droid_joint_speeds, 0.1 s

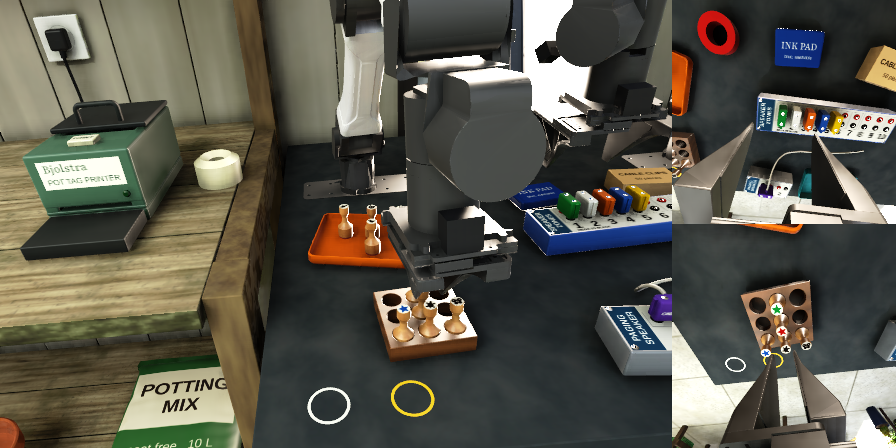R joints 5 32 72 70 89 0, 453 -263 80, 11 2 -99, -9 100 1, 23. L joints 52 35 58 88 90 52, 268 -28 121, -2 2 -100, 1 100 2, 75. Camera 808 -351 369, -86 1 -51, 5 100 -7

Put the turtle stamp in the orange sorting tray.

[0.00, 0.00, 0.22, -0.17, 0.00, 0.00, 0.69, 0.00, 0.00, 0.00, 0.00, 0.00, 0.00, 0.00]
